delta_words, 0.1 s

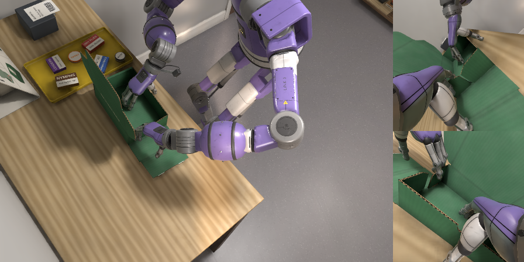R -56 1183 790, 2 100 2, -77 2 -63, 96, tips 15 -12 123, 22 105 124, 1 106 125, -12 107 122. L -17 1158 591, -30 95 -9, 64 13 -76, 81, tips 16 2 124, 23 -109 121, 2 -79 126, -13 -89 123. Base. Camera 1201, 11 87 49, 99 -13 0

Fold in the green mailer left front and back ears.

R right 3 down 9 away 1 tipaway 1 ccw 1 tipright 2t500500500i500500499m507499501r500500500 L right 25 down 5 near 8 cw 2 tipright 3 close 1t500500500i494533506m508467497r502484497 B500500500
